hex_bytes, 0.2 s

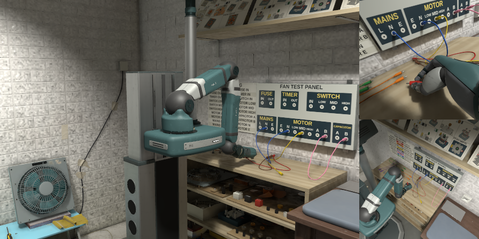R 352 432 1676, 5 51 86, 100 0 -5, 0, tips 16 35 124, 16 56 125, 7 44 65. Base. Camera 457, 0 14 99, 100 1 0

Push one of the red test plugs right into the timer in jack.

8528017C07F87F8805FFF8017D181A80082681B80080D802800800800
